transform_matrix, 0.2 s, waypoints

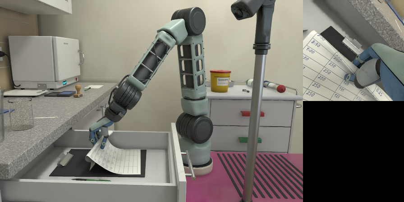R 643 195 821, -1 -1 -100, 100 0 -1, 3, tips 14 29 104, 18 44 105, 4 45 105, -10 47 102, -23 42 92. Camera 421 1038 1166, 4 -98 -20, -100 -4 1
matrix: 0.004 1.000 -0.005 0.643 1.000 -0.005 -0.007 0.195 -0.007 -0.005 -1.000 0.821; gripper: 0.003; thumb: 0.014 0.029 0.104; index: 0.018 0.044 0.105; middle: 0.004 0.045 0.105; ring: -0.010 0.047 0.102; little: -0.023 0.042 0.092

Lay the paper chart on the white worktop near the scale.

matrix: 0.004 1.000 -0.005 0.644 1.000 -0.004 -0.007 0.195 -0.007 -0.005 -1.000 0.852; thumb: 0.013 0.029 0.104
